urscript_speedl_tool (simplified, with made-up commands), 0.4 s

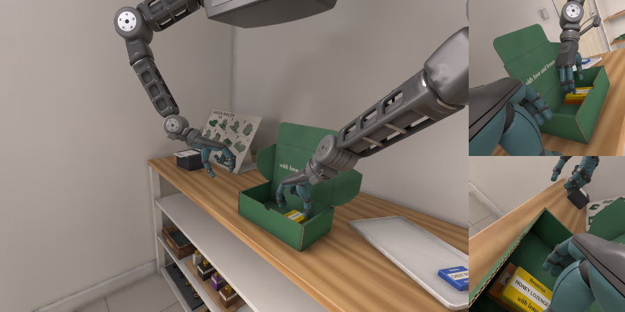R 185 336 604, 11 99 10, -65 0 76, 65, tips 15 7 124, 24 87 125, 7 87 126, -10 40 66. L -36 277 732, 32 93 -20, -94 34 6, 47, tips 15 -16 124, 23 -78 125, 6 -78 126, -10 -40 66. Base. Camera 1185, 1 29 96, 100 -3 0

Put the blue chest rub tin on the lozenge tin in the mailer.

right: speedl(in_tool([0.008, -0.162, -0.107, 0.04, 0.06, 0.40]), a=5)
right: rq_move(85)
right: set_thumb([0.000, 0.000, 0.000])
right: set_index([0.000, -0.003, 0.000])
right: set_middle([0.000, -0.003, 0.000])
right: set_ring([0.000, 0.000, 0.000])
left: speedl(in_tool([0.000, 0.000, 0.000, 0.00, 0.00, 0.00]), a=5)
left: rq_move(132)
left: set_thumb([0.000, 0.000, 0.000])
left: set_index([0.000, 0.000, 0.000])
left: set_middle([0.000, 0.000, 0.000])
left: set_ring([0.000, 0.000, 0.000])
set_base([0.000, 0.000, 0.000])
